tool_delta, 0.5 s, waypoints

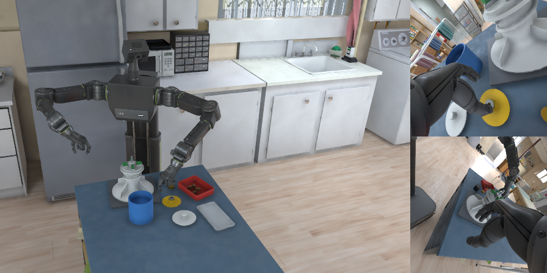R -575 999 1774, 0 100 0, 100 0 5, 44, tips 13 11 105, 20 68 105, 6 68 105, -8 33 56, -18 33 50. L -138 1116 1667, 2 100 4, 74 -4 67, 63, tips 12 -1 104, 20 -77 105, 5 -78 105, -8 -33 56, -18 -33 50. Base. Camera 1202, 2 45 89, 100 -4 0

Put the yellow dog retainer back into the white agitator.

R500500500500500500499t500500500i500500500m500500500r500500500l500500500 L479510549504498517499t500501500i500500500m500500500l500500500 B500500500
